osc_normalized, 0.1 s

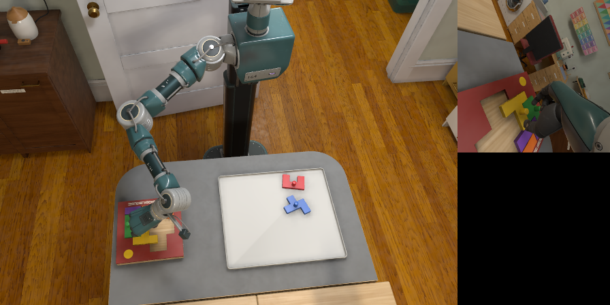R 529 -497 69, -31 -15 -94, 34 -94 4, 22, tips 15 20 125, 15 71 126, 7 44 71, -10 40 63, -22 39 57. Base. Camera 1024 -353 1260, -51 14 -85, 23 97 3

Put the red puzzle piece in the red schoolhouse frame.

[-0.013, 0.123, 0.049, 0.000, 0.000, 0.069, 0.48, 0.000, 0.000, 0.000, 0.000, 0.000, 0.000, 0.000, 0.000, 0.000, 0.000, 0.000, 0.010, 0.005, 0.000, 0.010, 0.000, 0.000, 0.000]
